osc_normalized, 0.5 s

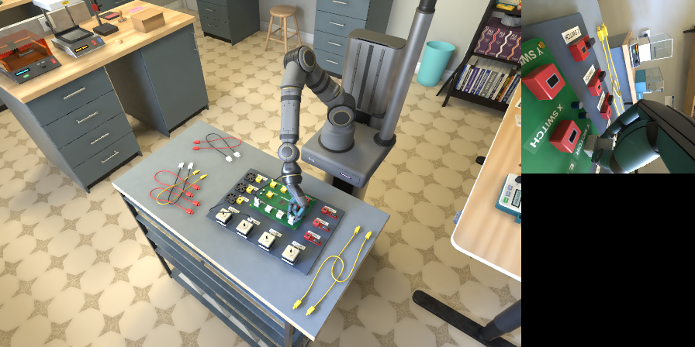R 501 83 894, 55 -5 -84, 20 98 8, 5, tips 11 26 104, 13 50 105, 6 37 52. Base. Camera 1006 405 1758, -51 -45 -73, -62 78 -5

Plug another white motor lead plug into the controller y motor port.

[-0.010, 0.000, 0.008, 0.000, 0.000, 0.000, 0.80, -0.039, -0.234, 0.113, -0.045, 0.210, 0.115, 0.000, 0.000, 0.000, 0.000, 0.000, 0.000]
